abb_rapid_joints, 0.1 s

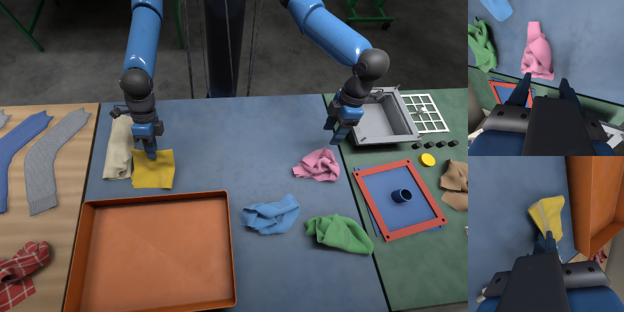R joints 0 -11 93 0 -52 -90, 473 -218 72, 51 0 -86, 86 -1 51, 4. L joints 29 -9 106 9 -81 -119, 410 357 128, 31 0 -95, -95 1 -31, 59. Torso joints 840. Base. Camera 738 10 704, -39 5 -92, 0 100 6
T_ROB_R: MoveAbsJ [0.3,-10.7,93.3,0.0,-51.7,-89.9], vmax, fine, tool0;
T_ROB_R: g_MoveTo 3.9;
T_ROB_L: MoveAbsJ [28.5,-9.4,106.1,8.6,-81.0,-119.2], vmax, fine, tool0;
T_ROB_L: g_MoveTo 58.8;
Set_torso [840.1];
Set_base [0.0,0.0,0.0];

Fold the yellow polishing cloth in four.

T_ROB_R: MoveAbsJ [0.0,-13.9,92.3,-0.6,-43.9,-89.4], vmax, fine, tool0;
T_ROB_R: g_MoveTo 0.0;
